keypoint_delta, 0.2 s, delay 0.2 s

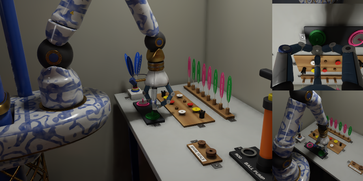R 57 424 959, 0 100 0, 26 0 97, 28, tips 0 -24 132, 18 11 132, -19 10 132. Base. Camera 475, -2 35 94, 100 6 0

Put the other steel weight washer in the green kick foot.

R497500497503500515495500486t500502499i497498498m503499499 B500500500
